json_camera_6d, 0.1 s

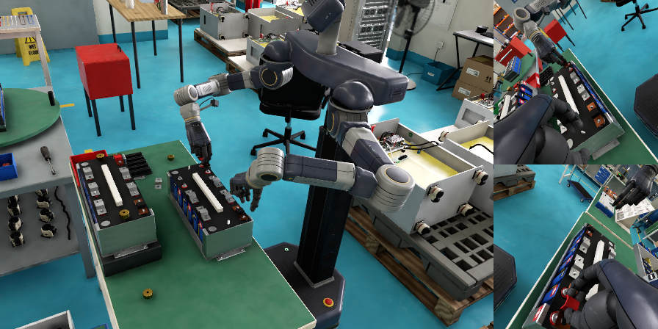R -160 -26 1477, -2 82 57, 46 51 -73, 14, tips 14 32 124, 23 61 125, 6 62 125, -10 43 56, -22 42 51. L 7 111 1157, -5 83 55, 46 51 -73, 29, tips 15 -25 124, 23 -68 125, 6 -69 125, -10 -41 66, -22 -39 60. Base. Camera 962, 6 -83 -55
{"right": {"position": [-0.160, -0.026, 1.477], "rotation": [0.889, -0.243, 0.388, 0.457, 0.514, -0.726], "gripper": 0.014, "thumb": [0.014, 0.032, 0.124], "index": [0.023, 0.061, 0.125], "middle": [0.006, 0.062, 0.125], "ring": [-0.010, 0.043, 0.056], "little": [-0.022, 0.042, 0.051]}, "left": {"position": [0.007, 0.111, 1.157], "rotation": [0.888, -0.212, 0.407, 0.456, 0.511, -0.728], "gripper": 0.029, "thumb": [0.015, -0.025, 0.124], "index": [0.023, -0.068, 0.125], "middle": [0.006, -0.069, 0.125], "ring": [-0.010, -0.041, 0.066], "little": [-0.022, -0.039, 0.060]}, "base": [0.000, 0.000, 0.000]}

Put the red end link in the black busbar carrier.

{"right": {"position": [-0.156, -0.016, 1.478], "rotation": [0.878, -0.251, 0.408, 0.479, 0.505, -0.718], "gripper": 0.000, "thumb": [0.016, 0.043, 0.121], "index": [0.023, 0.055, 0.123], "middle": [0.006, 0.056, 0.122], "ring": [-0.010, 0.043, 0.056], "little": [-0.021, 0.041, 0.051]}, "left": {"position": [0.007, 0.111, 1.158], "rotation": [0.888, -0.212, 0.407, 0.456, 0.512, -0.728], "gripper": 0.029, "thumb": [0.015, -0.024, 0.124], "index": [0.023, -0.068, 0.125], "middle": [0.006, -0.069, 0.125], "ring": [-0.010, -0.041, 0.066], "little": [-0.021, -0.039, 0.060]}, "base": [0.000, 0.000, 0.000]}
